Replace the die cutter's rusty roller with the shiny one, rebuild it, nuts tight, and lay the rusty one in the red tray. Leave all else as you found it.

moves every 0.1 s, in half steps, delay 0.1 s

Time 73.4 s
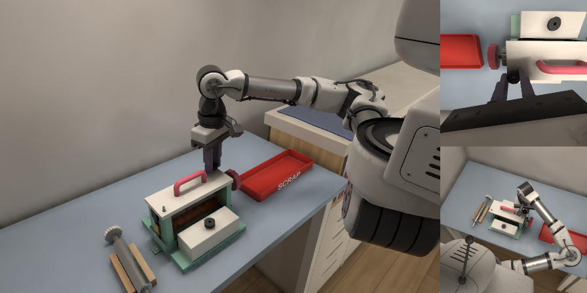C530 R496604401501600500451500413024e584561406

R497500500500474503500
R498500499
hold
R500500500500500500500
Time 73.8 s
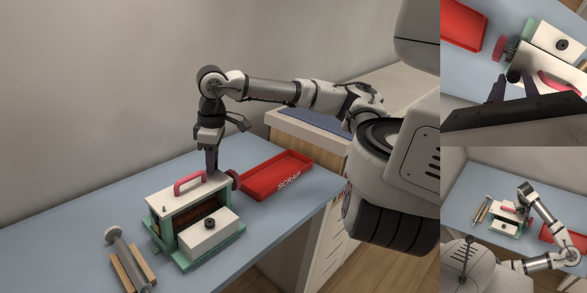C530 R495604401500600500480500402034e584563406

R500500500
hold
hold
R500500500500548500500
R500500500498596499500
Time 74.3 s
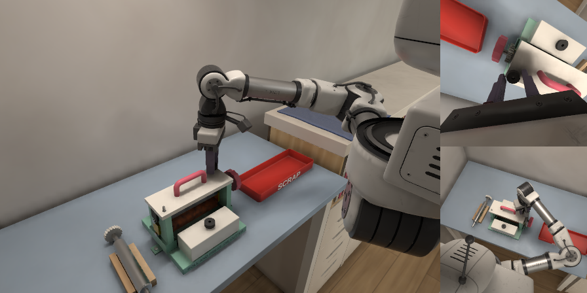C530 R495604401500600500477500403034e584563406

R500500500498618499500
R500500500500620500500
R500500500500618500500
R500500500500618500500
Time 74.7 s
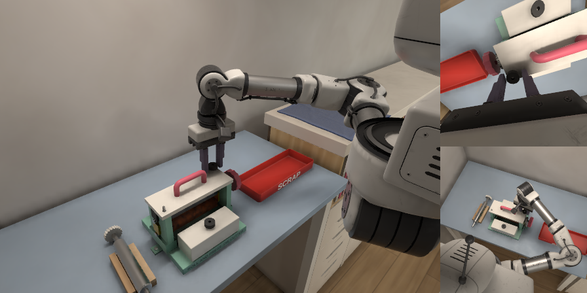C530 R495604401500600500411500453034e584559406

R500500500499620502500
R500500500499620502500
R500500500498618499500
R500500500498618499500e501484498
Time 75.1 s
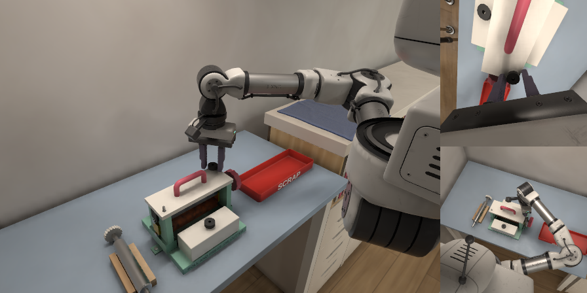C530 R495604401500600500408500538034e585554405

R500500500500618500500
R500500500500618500500
R500500500498618499500
R500500500499620502500
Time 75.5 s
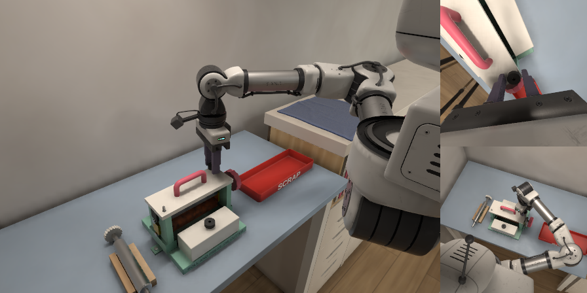C530 R495604401500600500469500595034e585549405

R502500501500620500500
R500498500498618499500
R500500500498618499500
R500500500500618500500
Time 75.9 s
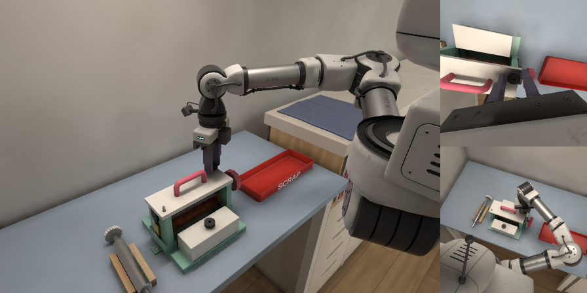C530 R495604401500600500553500585034e585543403

R500500500500618500500
R500500500500618500500e498488496
R500500500498620499500e500502500
R500500500498620499500
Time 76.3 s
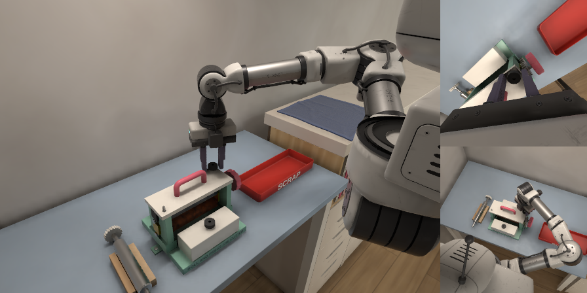C530 R495604401500600500599500514034e585537401

R500498500500618500500e502504501
R500498500500610500466
R500502500500570500500
R502500501500528500500
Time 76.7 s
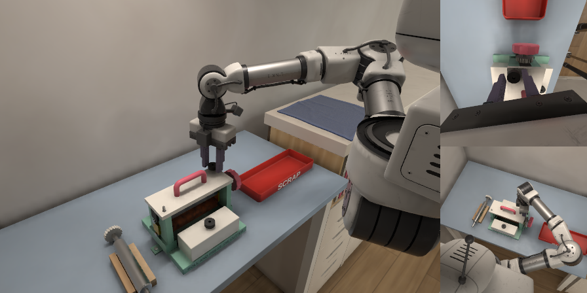C530 R495604401500600500578500438034e585537401

R500500500
hold
hold
R500500500500490500500e500510503
R500500500500450500500e502522507
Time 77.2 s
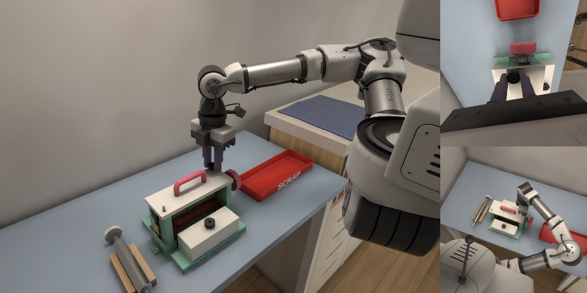C530 R495604401500600500575500433026e585536401

R500500500500408500500
R499500502502386501500
R499500502502382501500
R497500500502382501500
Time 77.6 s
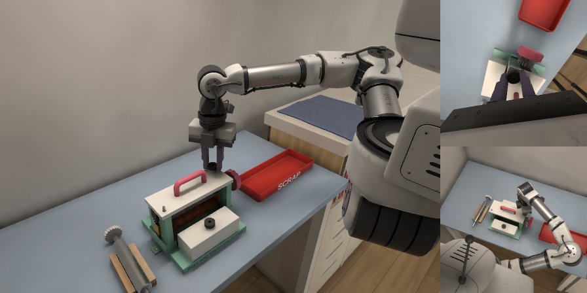C530 R495604401500600500599500484026e586541403

R497500500502382501500e501534508
R497500500502380501500
R497500500500380503500
R497500500500380503500
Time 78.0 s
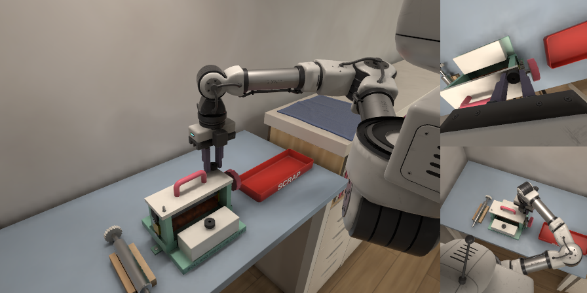C530 R496604401501600500576499565026e585548404

R497500500500382503500
R497500500500382503500e501534506
R497500500500380503500
R497500500500380503500
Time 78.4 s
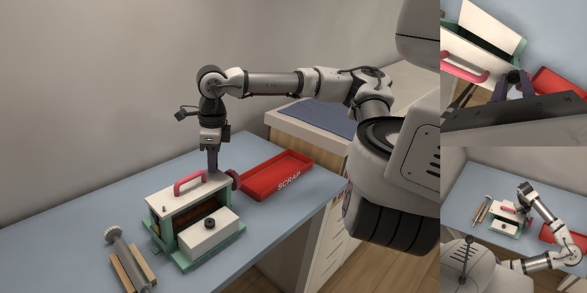C530 R496604401501600500499500600026e585553405

R496500499500382503500
R496498499500382503500
R496498499500380503500
R496498499500380503500
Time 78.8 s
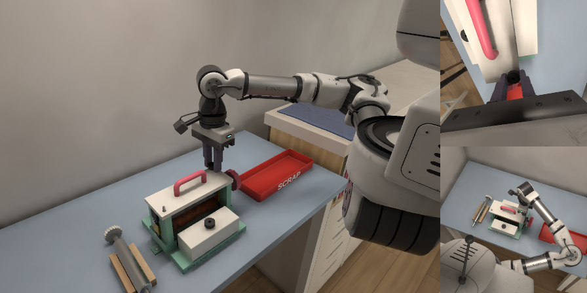C530 R496604401501600500423501564026e584558406

R497500497500380503500e500506500
R498500499500382503500e503488497
R498500499500382503500
R498498499500380503500
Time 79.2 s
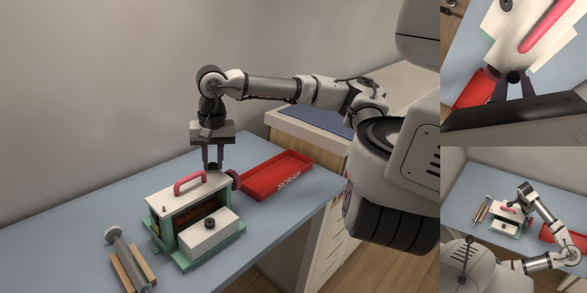C530 R496604401501600500402501482026e584558406

R497498497500380503500
R497498497499380502500
R498500499499388502510
R498500499499430502508
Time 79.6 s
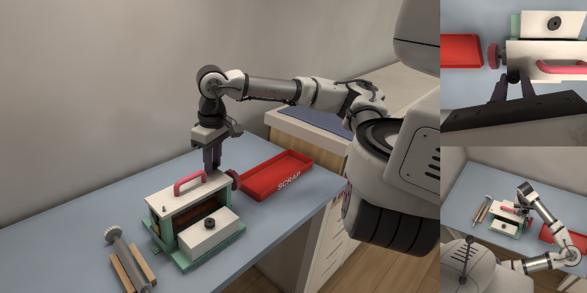C530 R496604401501600500451501413026e584561406

R498500499499474502500
hold
hold
hold
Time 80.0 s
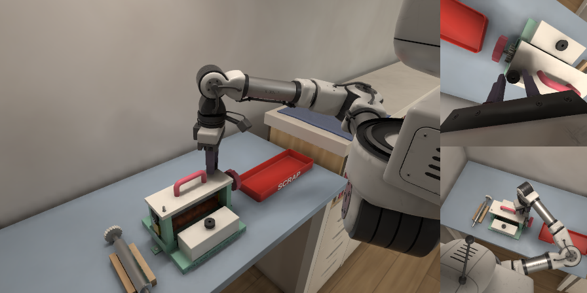C530 R495604401500600500481500402036e584563407

hold
hold
R500500500500548500500
R500500500500596500500
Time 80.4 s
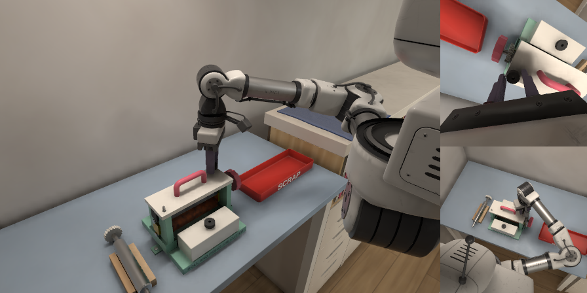C530 R495604401500600500477500403034e584563407

R500500500498614499500
R500500500498616499500
R500498500500616500500
R500500500500616500500
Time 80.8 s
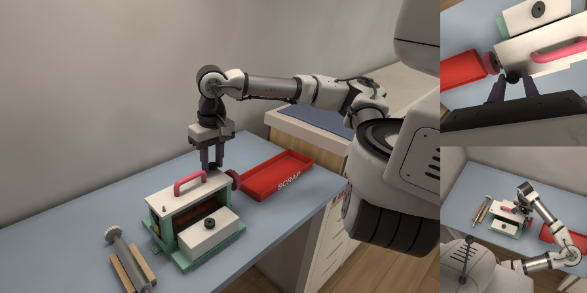C530 R495604401500600500412500452034e584559406

R500500500500616500500e504484498
R502500501498618499500
R502500501497618500500
R500500500500616500500
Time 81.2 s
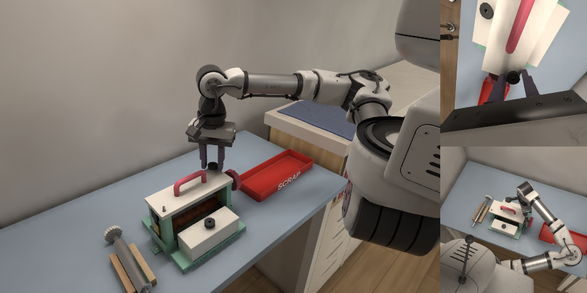C530 R495604401501600500406501535034e585555406

R500500500500616500500
R498500499500616500500
R500500500500616500500
R500500500498616499500
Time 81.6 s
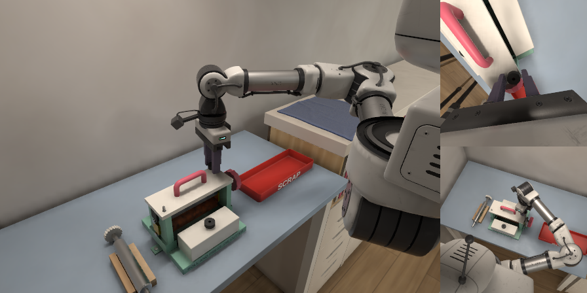C530 R495604401500600500465500594034e585549405

R500500500497618500500
R500498500500618500500
R502500501500616500500
R500500500500616500500e501474493
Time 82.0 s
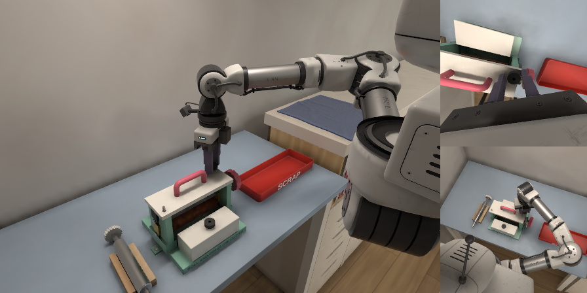C530 R495604401500600500548500588034e585543403

R500500500500616500500
R500500500498616499500
R500500500498616499500e500490497
R500500500500608500467e502504501
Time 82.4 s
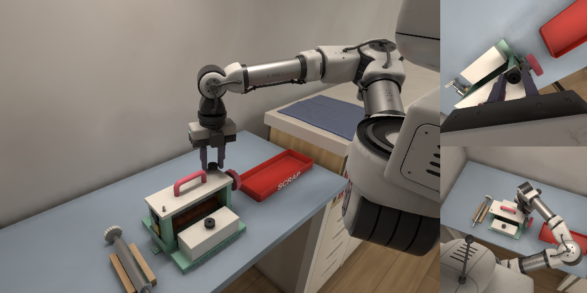C530 R495604401500600500598500521034e585537401

R500500500500570500500
hold
hold
hold
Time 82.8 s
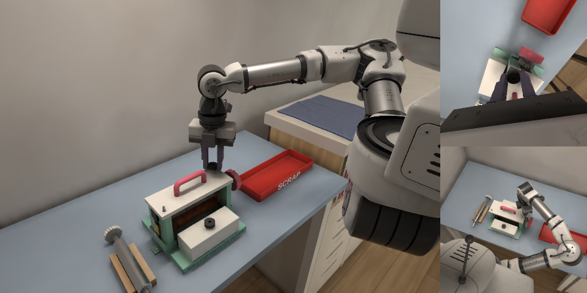C530 R495604401500600500598500480026e585537401

hold
R499500502500492500500
R499500502500452500500
R497500500502410501500
R497500500502388501500
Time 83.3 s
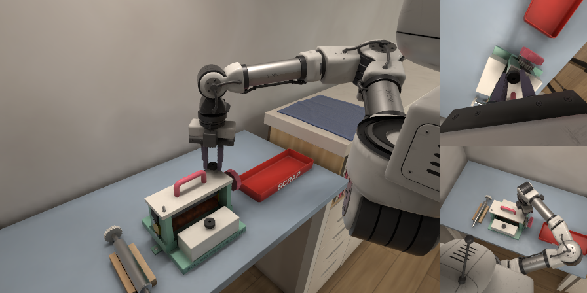C530 R495604401500600500600500494026e585538402

R497500500502382501500e504542511
R497500500502382501500
R497500500502382501500
R497500500500382503500
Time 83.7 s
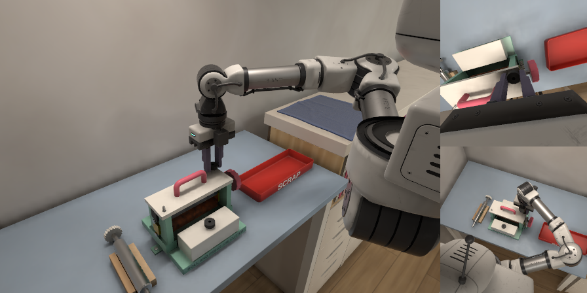C530 R496604401501600500572500569026e585545404

R497500500500382503500
R497500500502380501500
R497500500502380501500
R497500500500382503500
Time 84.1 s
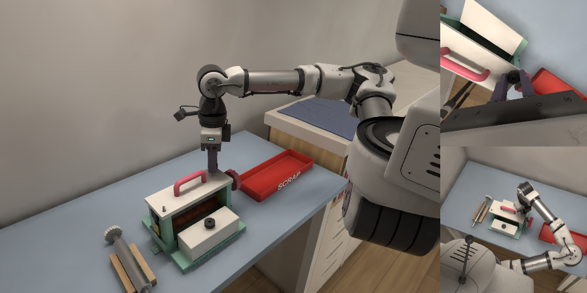C530 R496604401501600500494500600026e585551405

R497500500502382501500
R497500500502382501500e496528505
R497500500500382503500
R497500500500382503500
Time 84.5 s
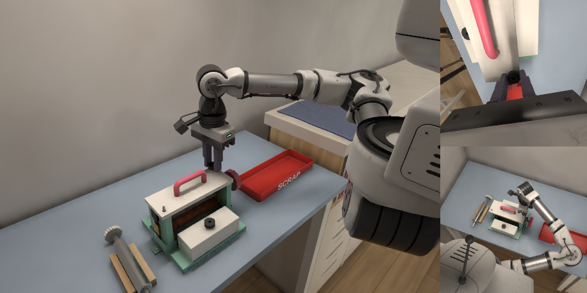C530 R496604401501600500421501561026e585556406

R497500500500382503500
R497500500500382503500
R497500500500380503500e506502499
R497498500500380503500e504490498
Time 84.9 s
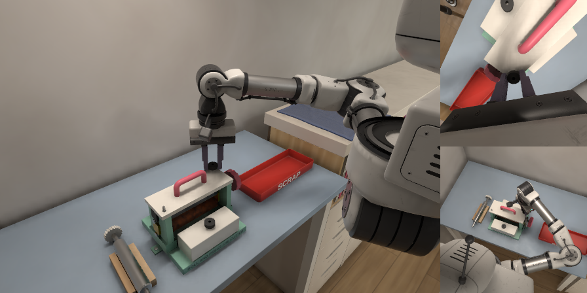C530 R496604401501600500402501481026e584560406

R497496500500382503500
R497494500500382503500
R498496499500390503500
R498498499500430500500
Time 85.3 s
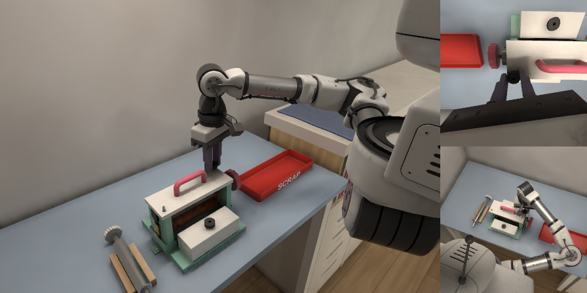C530 R495603401500600500451500413026e584560406

R498498499500474500500
hold
hold
R497484500500504500500
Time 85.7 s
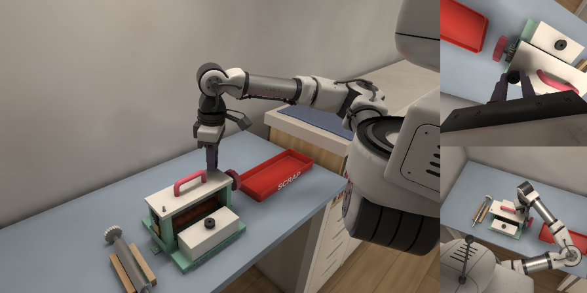C530 R495603401500600500480500402026e584561406

R496470499500514500500
R490472497500538500500
R485486496500564500500
R480496496500586500500
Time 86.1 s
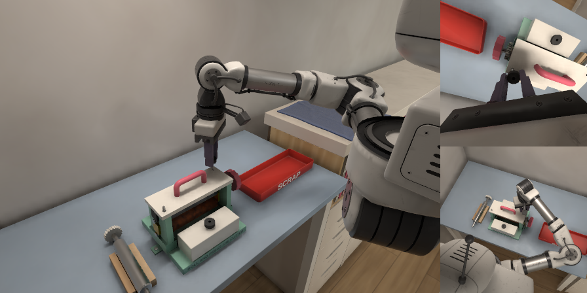C530 R494599400500600500468500405026e583558407

R478500495500600500500
R477502494499606502500
R477502494499606502500
R478502495498606499500
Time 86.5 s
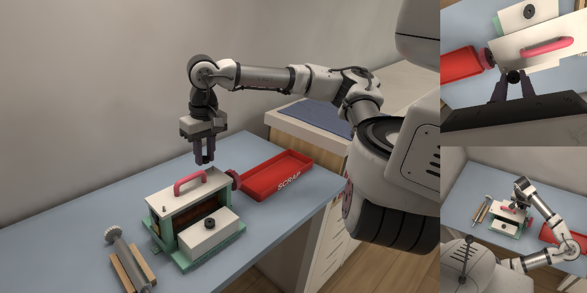C530 R490598399500600500414500448026e579553407

R478502495498608499500
R477502494500608500500
R477500494500606500500
R477500494499606502500
